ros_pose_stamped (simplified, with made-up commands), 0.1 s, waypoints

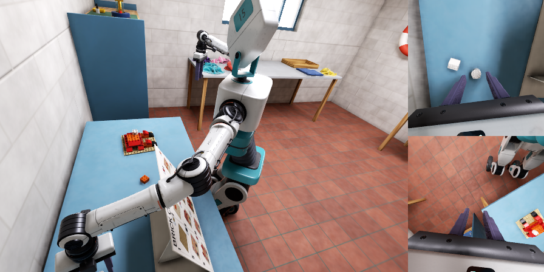R 419 -340 1076, -1 0 -100, 1 100 0, 42. L 242 768 805, 0 0 -100, -62 -79 0, 60. Base. Camera -69 896 1533, 24 -78 -58, -92 -38 12
right_pose: {position: {x: 0.4188, y: -0.3399, z: 1.0755}, orientation: {x: -0.004, y: -1.000, z: -0.001, w: 0.003}}
right_gripper: {position: 0.0418}
left_pose: {position: {x: 0.2417, y: 0.7676, z: 0.8047}, orientation: {x: 0.946, y: -0.325, z: -0.002, w: 0.001}}
left_gripper: {position: 0.0604}
base: {forward: 0.0000, left: 0.0000, turn_left: 0.000}

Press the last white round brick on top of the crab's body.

right_pose: {position: {x: 0.4189, y: -0.3398, z: 1.0755}, orientation: {x: -0.004, y: -1.000, z: -0.001, w: 0.003}}
left_pose: {position: {x: 0.2436, y: 0.7630, z: 0.7897}, orientation: {x: 0.934, y: -0.356, z: -0.001, w: -0.001}}
left_gripper: {position: 0.0463}
base: {forward: 0.0000, left: 0.0001, turn_left: 0.000}
